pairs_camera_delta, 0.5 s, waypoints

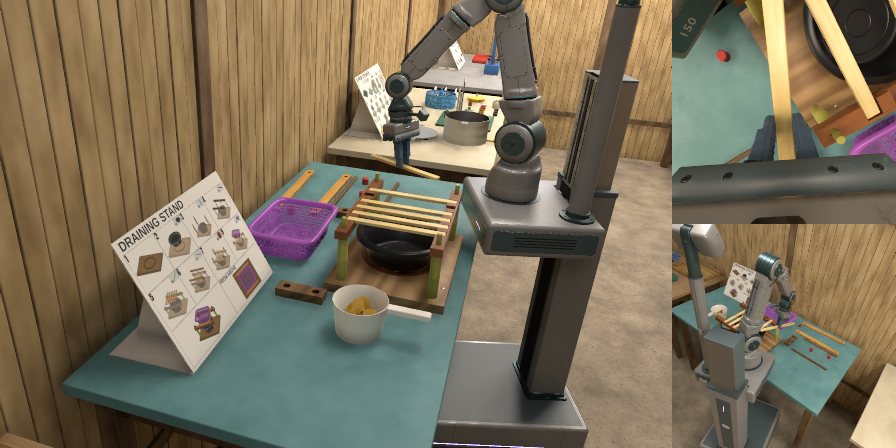R 195 -178 1679, 8 94 32, -71 28 -65, 19. Base. Camera 771, 4 -90 -43

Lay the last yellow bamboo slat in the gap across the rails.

position x=+3 y=+47 z=-151 rotation rx=+1.0 ry=-24.5 rz=-11.3 grip=-19 | base forward=+0 left=+0 turn_left=+0.0
